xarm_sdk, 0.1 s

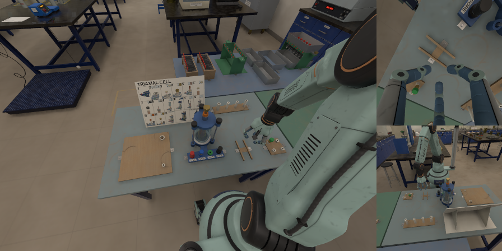R 313 -198 125, 0 1 -100, 99 14 0, 38, tips 0 -27 146, 23 13 146, -23 13 146. Base. Camera 41 198 718, 56 -9 -82, -16 -99 0
arm.set_servo_cartesian([313.1, -198.0, 125.2, 179.9, -0.7, 97.9])
arm.set_gripper_position(225)
arm.move_thumb(0.0, -26.8, 146.3)
arm.move_index(23.1, 13.3, 146.2)
arm.move_middle(-23.4, 13.4, 146.2)
base.move(0.0, 0.0, 0.0)

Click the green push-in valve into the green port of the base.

arm.set_servo_cartesian([313.2, -252.9, 109.2, 180.0, -0.2, 98.4])
arm.move_thumb(0.0, -26.8, 146.2)
arm.move_index(23.8, 13.1, 146.3)
arm.move_middle(-24.0, 13.6, 146.2)
